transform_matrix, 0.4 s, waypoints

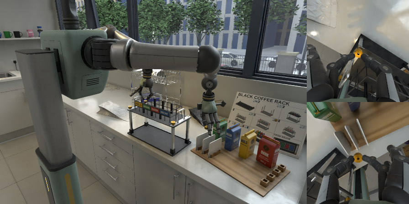R 525 -415 185, 1 -2 -100, -52 -85 1, 17, tips 0 -18 144, 23 78 145, 0 17 146, -23 78 145. L 538 77 225, -5 10 -99, 46 -88 -11, 13, tips 0 16 145, 23 -101 131, 0 -15 146, -23 -101 131. Base. Camera -325 -874 661, 66 67 -34, 71 -71 -2
right matrix: 0.852 -0.524 0.006 0.525 -0.524 -0.852 -0.019 -0.415 0.015 0.013 -1.000 0.185; gripper: 0.017; thumb: 0.000 -0.018 0.144; index: 0.023 0.078 0.145; middle: 0.000 0.017 0.146; ring: -0.023 0.078 0.145
left matrix: 0.886 0.460 -0.046 0.538 0.463 -0.881 0.097 0.077 0.004 -0.107 -0.994 0.225; gripper: 0.013; thumb: 0.000 0.016 0.145; index: 0.023 -0.101 0.131; middle: 0.000 -0.015 0.146; ring: -0.023 -0.101 0.131
base: 0.000 0.000 0.000

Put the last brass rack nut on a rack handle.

right matrix: 0.929 -0.370 0.007 0.540 -0.370 -0.929 -0.021 -0.329 0.015 0.016 -1.000 0.227; gripper: 0.003; thumb: 0.000 -0.006 0.140; middle: 0.000 -0.002 0.138
left matrix: 0.887 0.460 -0.046 0.538 0.463 -0.881 0.096 0.077 0.003 -0.106 -0.994 0.225; gripper: 0.014; thumb: 0.000 0.017 0.145; index: 0.023 -0.103 0.129; ring: -0.023 -0.103 0.129
